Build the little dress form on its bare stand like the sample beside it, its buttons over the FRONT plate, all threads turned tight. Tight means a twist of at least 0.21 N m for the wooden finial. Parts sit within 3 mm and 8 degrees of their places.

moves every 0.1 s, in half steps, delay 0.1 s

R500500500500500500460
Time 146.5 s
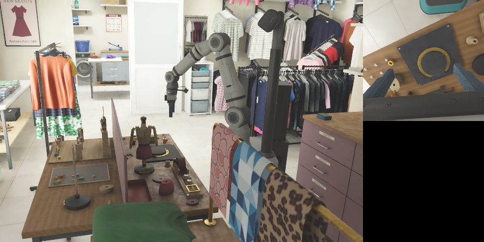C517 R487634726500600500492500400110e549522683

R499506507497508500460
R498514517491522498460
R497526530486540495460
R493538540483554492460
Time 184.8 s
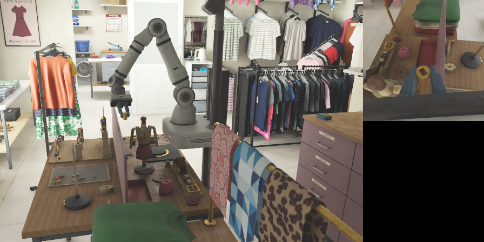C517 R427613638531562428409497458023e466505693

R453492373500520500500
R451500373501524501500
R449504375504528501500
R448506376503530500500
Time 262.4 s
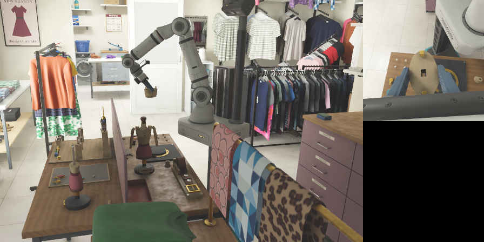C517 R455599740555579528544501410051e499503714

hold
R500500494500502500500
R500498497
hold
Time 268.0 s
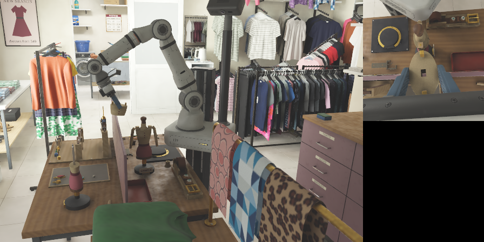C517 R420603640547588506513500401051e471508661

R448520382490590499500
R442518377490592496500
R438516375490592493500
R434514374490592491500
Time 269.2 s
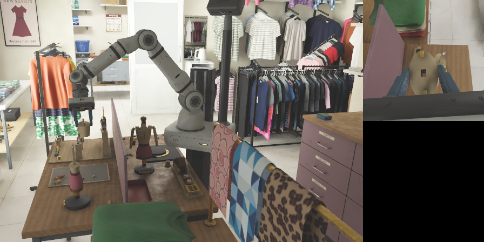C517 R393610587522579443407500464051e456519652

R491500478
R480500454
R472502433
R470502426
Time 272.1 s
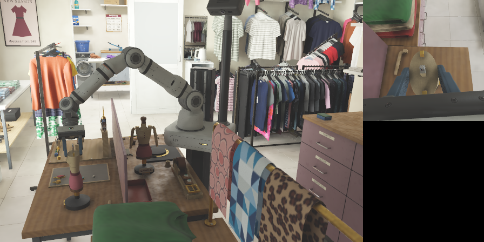C517 R385638568521579442407499465051e441539638

R501504501501500499515
hold
hold
R500504500
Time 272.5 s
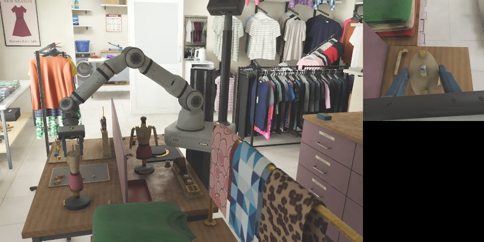C517 R385638568522579442406500465064e441539638

hold
hold
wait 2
R498478509
R494456521500500500485
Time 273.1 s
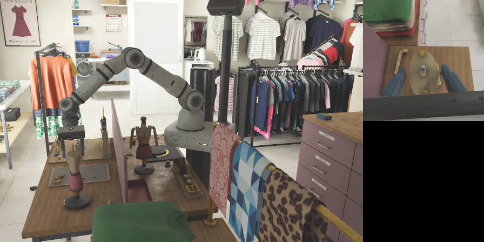C517 R385638568522579443407500464066e441539638

R491430543497500503500
R497420562496498504500
R518428590496488504500
R543450610497480500500
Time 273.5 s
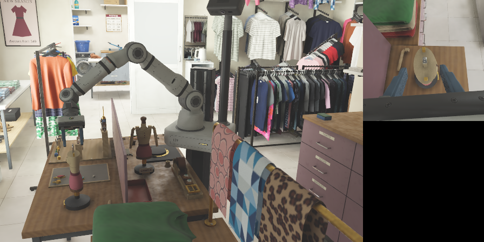C517 R384624578521578441407497463051e446529647

R562468619494474497500
R569478620493472496500
R575484620491470495500
R576486618491472495500
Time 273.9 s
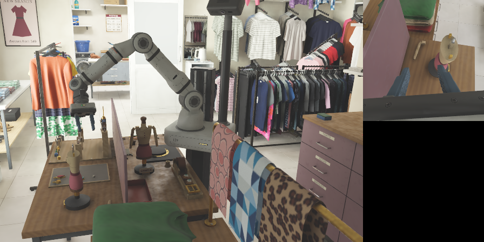C517 R396617603532575442415496448051e452520659

R577488617490474493500
R579492616488476495500
R579494616486478495500
R579498616486482495500
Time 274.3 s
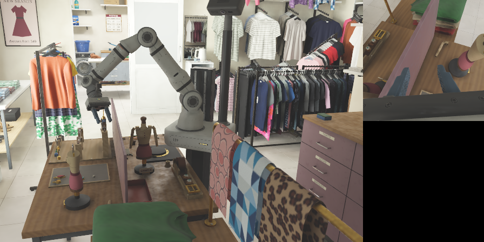C517 R412615627544569443425494434051e458515670

R579504616487484496500
R577512614487488496500
R574526611491494495500
R571540609497500494500
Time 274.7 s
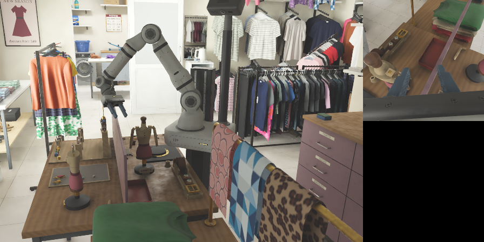C517 R427616650551562441431488429051e461512681

R567558602500504494500
R565574595503506494500
R563588585507504493500
R565598574508498491500
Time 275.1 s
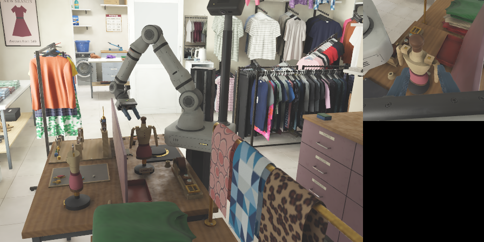C517 R441629671551560439428491431051e458516694

R572606552505490488500
R577612535501482487500
R579614518498472487500
R579612505495466485500
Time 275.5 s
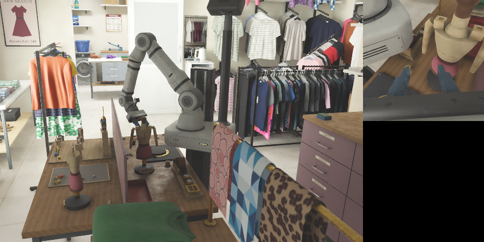C517 R456650681560557444433497426051e444531704

R577604490494464483500
R570592480491468483500
R554568479494476486500
R536544484495486490500
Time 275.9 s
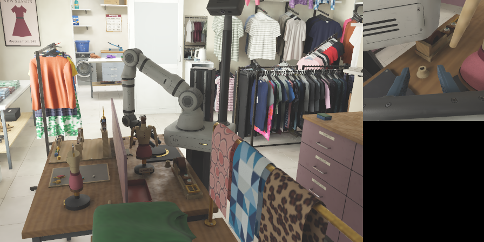C517 R471671678578545457452499412051e428553702

R518522492498494496500
hold
hold
hold
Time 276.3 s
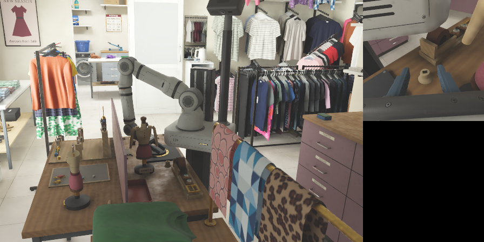C517 R474675677581542460456500410051e426557701

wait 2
R499500499
hold
R499500499
hold
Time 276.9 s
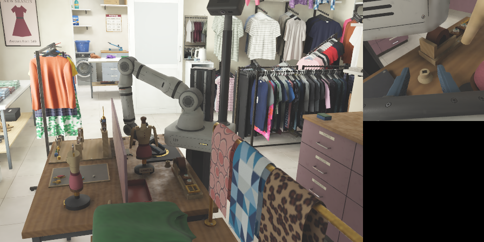C517 R474675677581543460456500410051e426557701

hold
R510514495500496500500
R519528491500492500500
R530542485500492500500
R537548483500492500500
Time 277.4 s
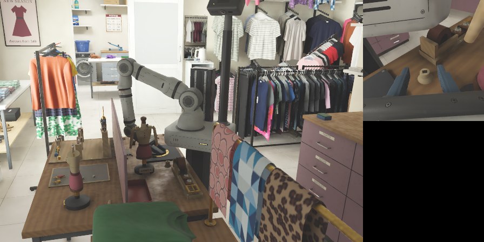C517 R476679676583542463459500409051e423562699

R537548483
R533544484
R525534488
R518522492
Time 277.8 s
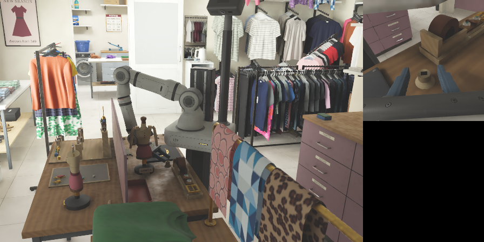C517 R484688672584542465462500408051e419573697

R508510497
hold
R500500500
R500500500500500500460
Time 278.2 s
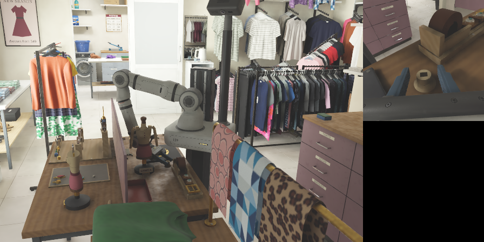C517 R485690672584543465462500408051e418575697

R500500500500500500460
R500500500500500500460
R500500500500500500460
R500500500500500500464
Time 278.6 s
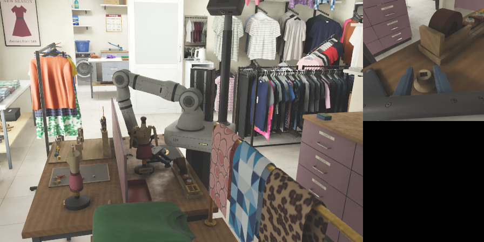C517 R485691672584542465462500408028e418575697

hold
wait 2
R500492500
R500480500
R500460500
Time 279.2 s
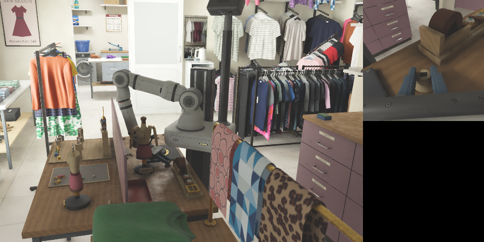C517 R485690672584543465462500408025e419573696

R500442500
R500444500
R500468500
hold
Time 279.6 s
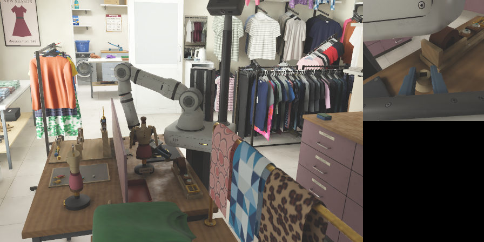C517 R485679672583543465462500408025e422562696

hold
hold
R490484505500506506500
R474464514500512511500
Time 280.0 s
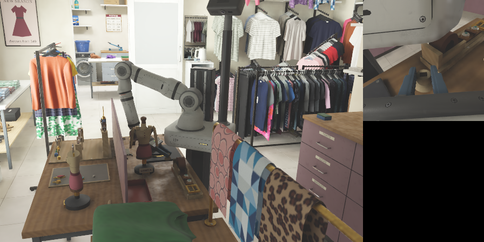C517 R485678672583543464461500408025e423561697

R449446529501510523500
R427434539501502531500
R415422536500488535500
R413412529500474535500
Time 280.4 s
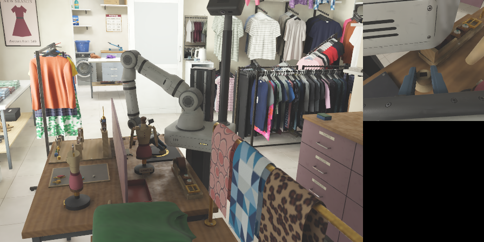C517 R473667678573557462458493409025e437538698

R416406518500458533500
R418402509503444527500
R423406498504432520500
R427412490506426514500
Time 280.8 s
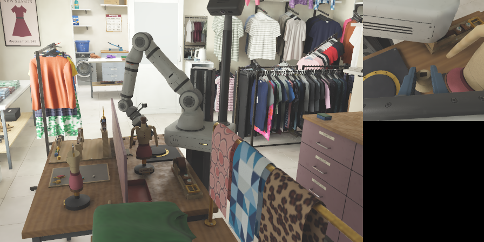C517 R456648681567573485491487401025e453518683

R437420483509424511500
R442426477510422509500
R448434468514422508500
R450440460516422506500
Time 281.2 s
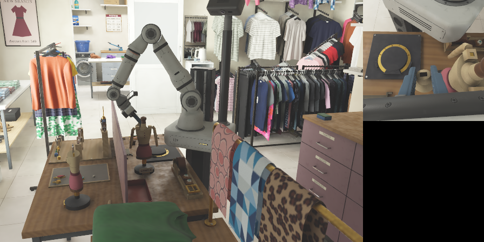C517 R444631677558578525545495411025e465510667

R454444452517424505500
R455446445517424505500
R455452440516424506500
R452456431516424506500
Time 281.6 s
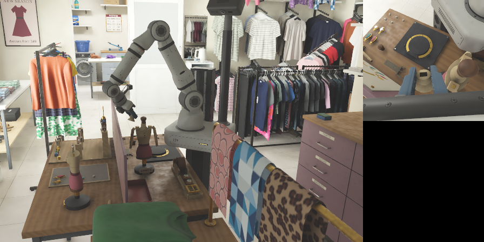C517 R434620667531574560585507448025e474507656

R451462426517424508500
R451466417516424509500
R448474409515424511500
R446482402513424509500
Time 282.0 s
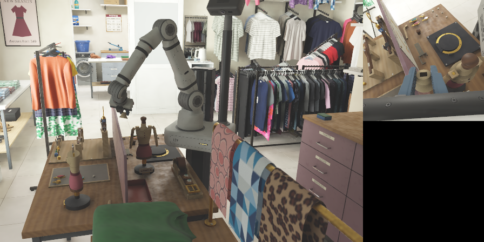C517 R424612651489567574599515501025e481507647

R446492393513424509500
R444496386513424509500
R445500379513422509500
R446504372512422508500
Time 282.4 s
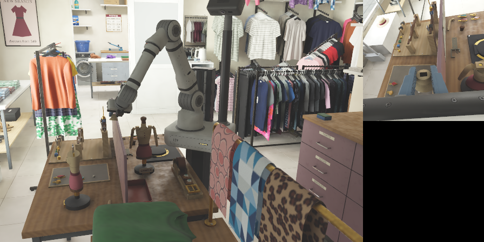C517 R413610628447557562583519553025e484509639

R450506368512424508500
R453508365512424508500
R457508360510426507500
R460510360510428507500
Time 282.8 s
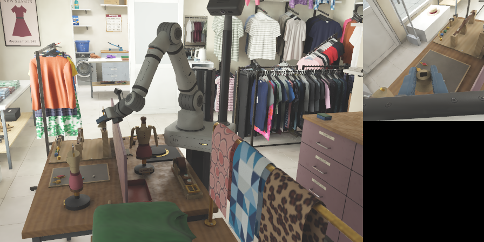C517 R403611600418549530542516589025e485512632

R464510359513428507500
R467512361513430507500
R472510368513434507500
R477508384512442505500
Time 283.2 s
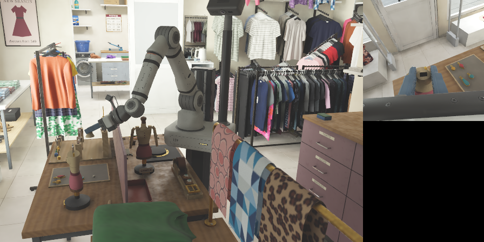C517 R397613570411544491494507600025e481517625

R484506414510456504500
R489506444507470504500
R493502475503484503500
hold
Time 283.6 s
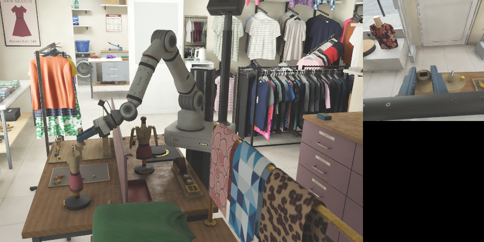C517 R394614554415542469466500594025e478519623

hold
hold
hold
hold
R487500518
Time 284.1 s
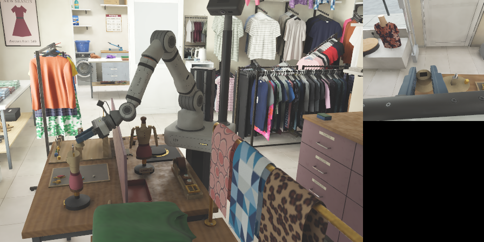C517 R394614554415542468465500594025e478519623

R469500537500502500500
R454502553
R450502560500502500500
R458504551
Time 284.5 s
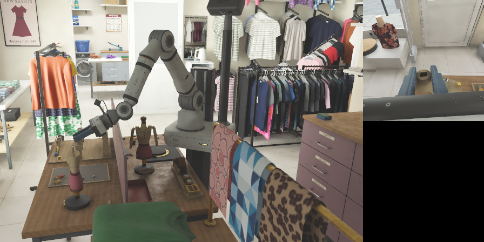C517 R387614561415542469465500594025e474519627

R468508538500502500500
R483512522
R493512510
R499516504
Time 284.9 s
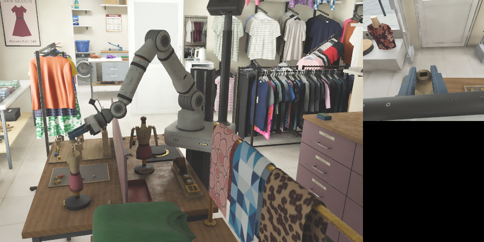C517 R382616568415542469466500594025e471519629

R499520501
R500522500
R501516499
R501514499
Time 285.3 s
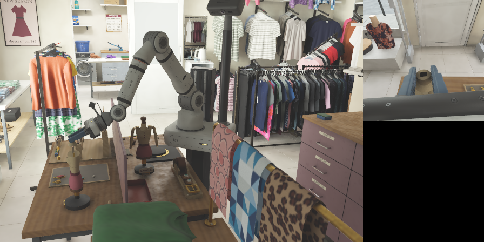C517 R381620568415542470466500594025e469521627

R500512500
hold
hold
hold
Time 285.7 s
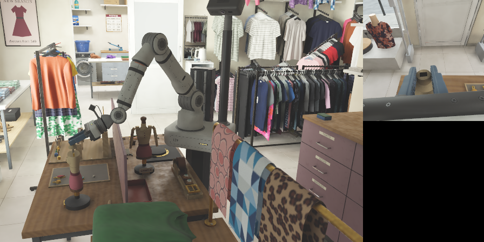C517 R381622568415542470466500594025e468522626

hold
hold
R500512500
R500524500
R500530500
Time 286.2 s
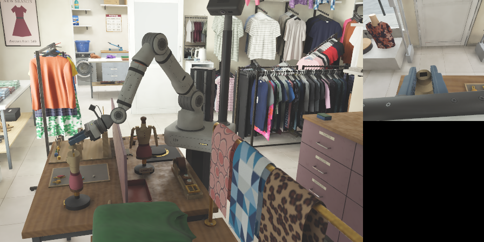C517 R382624568415542470466500594025e467523625

R500528500
R500522500
R500514500
R500508500
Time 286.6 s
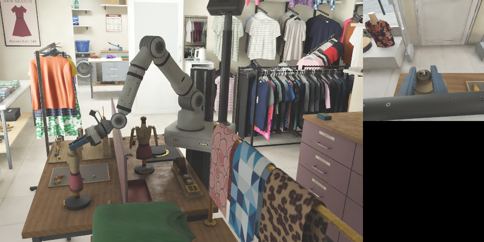C517 R381629568415542470466500594025e466526623

hold
hold
R500504500500500500515
hold
hold
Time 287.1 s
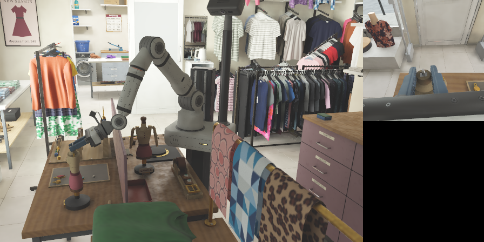C517 R381629568414542469466500594026e465526623

hold
hold
hold
hold
